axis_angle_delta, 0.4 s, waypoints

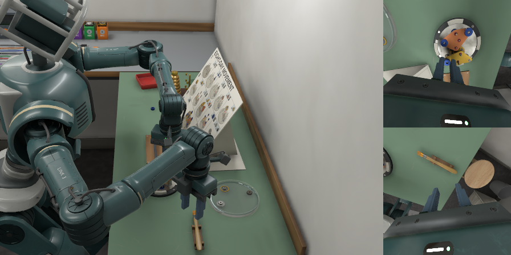R 400 -369 141, 0 0 -100, 56 -83 0, 40. L 386 -78 70, 0 0 -100, -90 44 0, 15. Base. Camera 202 -1179 935, 18 82 -55, 98 -19 5

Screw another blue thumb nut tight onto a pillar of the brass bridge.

right position: 0.0 0.1 0.1
left position: 0.1 0.4 -0.7; rotation: -0.41 -0.31 -0.86 0.3; gripper: 0.7
base: 0.0 0.0 0.0
